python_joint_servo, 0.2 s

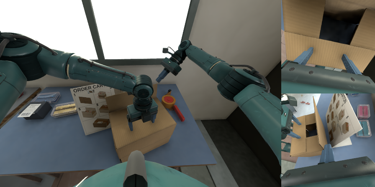R joints 85 18 -73 34 117 -98 -91, 594 -122 300, -24 63 -74, 94 34 -1, 0. L joints 105 10 -111 104 100 -69 111, 368 -19 215, 0 0 -100, 35 -94 0, 94. Torso joints 432. Base. Head -2 41. Camera 113 -3 618, 75 -3 -66, -4 -100 0
right.servo_j([1.479, 0.322, -1.270, 0.598, 2.039, -1.703, -1.586])
right.gripper.move(0.000)
left.servo_j([1.825, 0.167, -1.936, 1.823, 1.751, -1.203, 1.932])
left.gripper.move(0.094)
torso.move(0.432)
base.move(0.000, 0.000, 0.000)
head.move(-0.035, 0.716)

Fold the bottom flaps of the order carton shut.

right.servo_j([1.463, 0.340, -1.311, 0.789, 2.074, -1.587, -1.452])
left.servo_j([1.815, 0.165, -1.947, 1.819, 1.742, -1.195, 1.931])
left.gripper.move(0.095)
